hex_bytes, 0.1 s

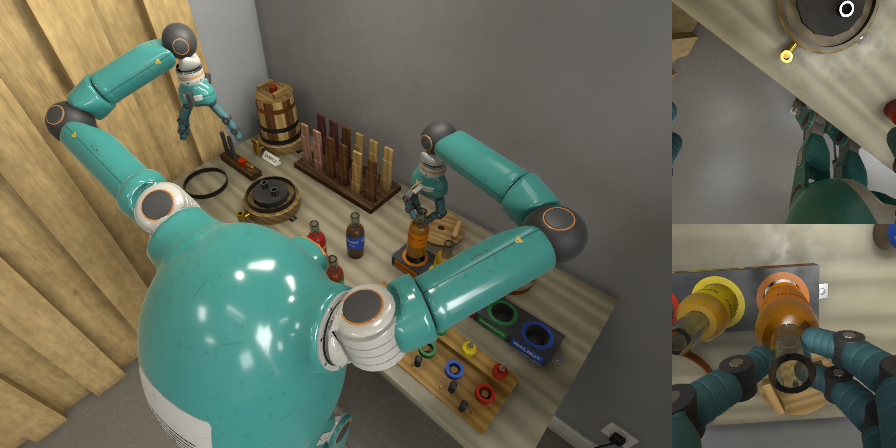R 185 699 686, -2 100 2, -71 -3 70, 13, tips 0 -14 145, 12 19 146, -12 14 146. L -354 553 868, 1 100 0, 99 -1 -15, 126, tips 0 75 145, 12 -74 147, -12 -74 147. Base. Camera 1726, -4 72 69, 100 5 0

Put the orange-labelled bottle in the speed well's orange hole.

7FF7FD807800800800FED800800800800800800800800800800800800800800800000800800800800800800800800800800800800
